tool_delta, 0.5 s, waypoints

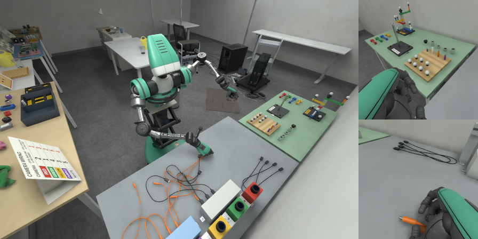R 240 950 689, 33 87 37, 75 0 -67, 12, tips 17 28 107, 18 66 108, 7 44 74, -10 40 66, -21 39 59. L 484 758 1078, 10 88 -47, -98 0 -20, 14, tips 17 -27 107, 17 -68 108, 6 -43 74, -10 -40 66, -21 -39 59. Base. Camera 1748, 2 68 74, 100 -2 0

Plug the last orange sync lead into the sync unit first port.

R503501515502500497500i500500500m500500500r500500500l500500500 L500500500500500500499t500500500i500500500m500500500r500500500l500500500 B500500500
